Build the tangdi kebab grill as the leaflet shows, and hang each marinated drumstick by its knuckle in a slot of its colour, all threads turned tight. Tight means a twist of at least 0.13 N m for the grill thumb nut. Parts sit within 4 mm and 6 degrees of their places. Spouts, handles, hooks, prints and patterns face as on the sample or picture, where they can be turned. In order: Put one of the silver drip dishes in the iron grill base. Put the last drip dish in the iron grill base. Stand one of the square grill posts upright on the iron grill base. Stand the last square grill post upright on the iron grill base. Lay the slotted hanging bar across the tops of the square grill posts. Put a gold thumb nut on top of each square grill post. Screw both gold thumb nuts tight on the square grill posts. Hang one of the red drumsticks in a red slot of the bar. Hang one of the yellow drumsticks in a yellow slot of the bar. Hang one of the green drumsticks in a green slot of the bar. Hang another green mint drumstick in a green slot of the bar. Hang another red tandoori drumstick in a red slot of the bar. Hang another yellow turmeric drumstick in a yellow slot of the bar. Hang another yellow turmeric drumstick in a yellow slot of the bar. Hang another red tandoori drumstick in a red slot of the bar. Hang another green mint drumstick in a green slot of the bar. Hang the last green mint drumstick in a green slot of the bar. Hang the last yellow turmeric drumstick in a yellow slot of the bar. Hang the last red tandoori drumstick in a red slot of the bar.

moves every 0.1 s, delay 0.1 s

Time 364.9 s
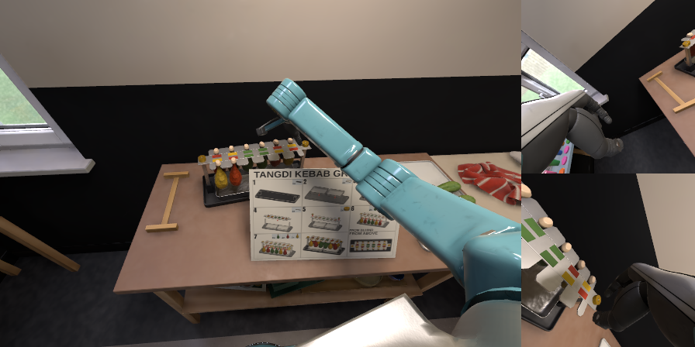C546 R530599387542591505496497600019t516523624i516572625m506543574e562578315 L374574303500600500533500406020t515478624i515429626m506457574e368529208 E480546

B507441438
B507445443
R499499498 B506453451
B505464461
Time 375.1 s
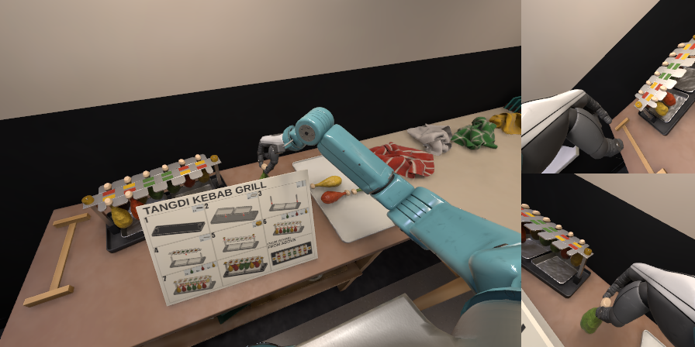C546 R496611363477597488448498586007t515532624i515563625m507545563e574588305 L374574303500600500534500406020t515478624i515429626m506457574e367530208 E480546

R446500482501497500500
R446499482501497500500
R445499482501497499500
R445500481501498499500
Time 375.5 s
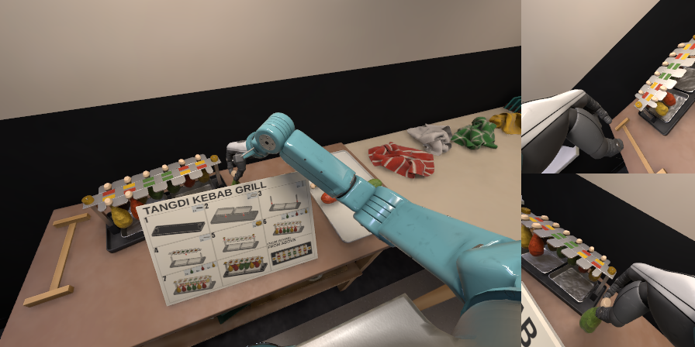C546 R473611356479597488445498583007t515532624i515563625m507545563e557589307 L374574303500600500534500406020t515478624i515429626m506457574e367530208 E480546

R446500481501498499500
R446500482501497500500
R446499482501497500500
R445499482501498499500
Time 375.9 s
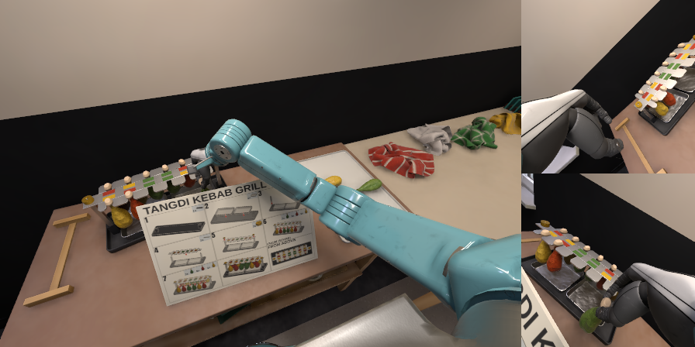C546 R451611348480597488442498581007t515532624i515563625m507545563e538587306 L374574303500600500534500406020t515478624i515429626m506457574e367530208 E480546

R445499481501498499500e456483497
R445499481501497500500e460474501
R450501487501497500500e463467504
R457502499501498500500e464464501
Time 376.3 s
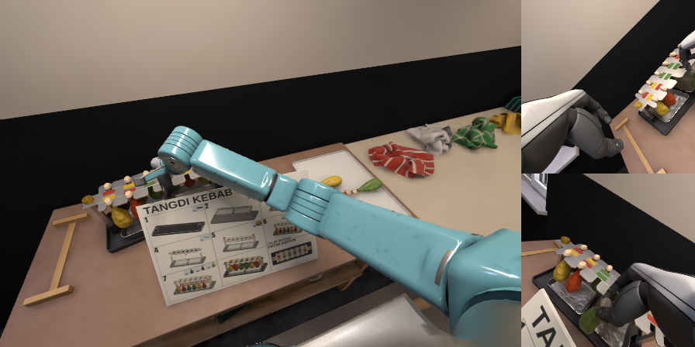C546 R428611341483598489438498579007t515532624i515563625m507545563e521577306 L374574303500600500534500406020t515478624i515429626m506457574e367530208 E480546

R467503510e467466498
R479502515e474472497
R489501515e482480497
R496500510
